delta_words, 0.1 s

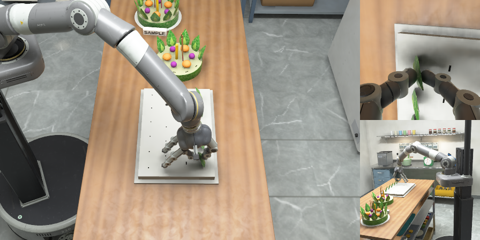R 86 1211 760, 19 98 0, -98 19 -1, 3, tips 0 -16 176, 30 122 159, 0 11 178, -30 122 159. Base. Camera 1293, 1 80 60, 100 -1 0

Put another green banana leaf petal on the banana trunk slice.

R up 7 close 3t500508496i500492506m500489495r500492506
